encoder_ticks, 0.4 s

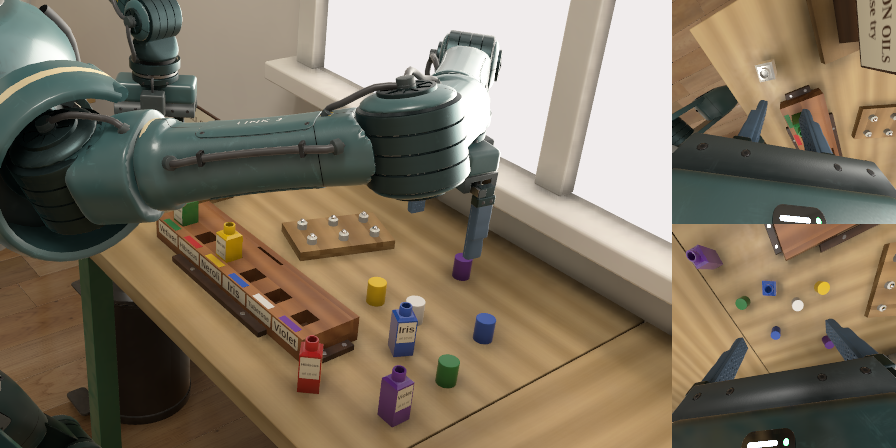R joints 114 51 -114 93 -75 84 -132, 491 -283 164, 0 0 -100, 16 99 0, 110. L joints 118 41 -120 130 -80 68 -44, 332 145 115, 1 0 -100, 82 -58 1, 46. Torso joints 366. Base. Camera -242 -943 699, 57 66 -49, 79 -61 7
3342,2623,750,3111,1191,3003,551,110,3395,2515,678,3528,1134,2827,1552,46,366,0,0,2048

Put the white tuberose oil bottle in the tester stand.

3341,2623,750,3112,1190,3003,551,110,3393,2636,622,3576,1066,2838,1772,46,367,0,0,2048
